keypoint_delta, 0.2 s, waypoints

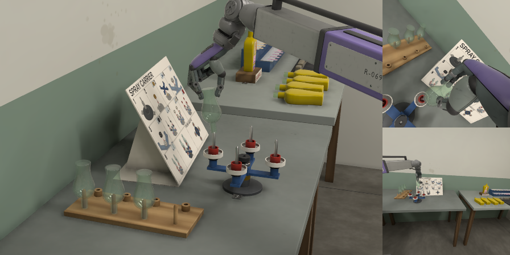R 52 460 1587, 16 99 -2, -98 16 12, 28, tips 15 23 121, 24 65 123, 6 67 123, -8 29 64, -17 31 57. Base. Camera 720, 1 33 94, 100 -2 0

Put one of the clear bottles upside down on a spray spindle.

R501516500485502503514497499t502516496i499493498m500490496r500500499l501500501
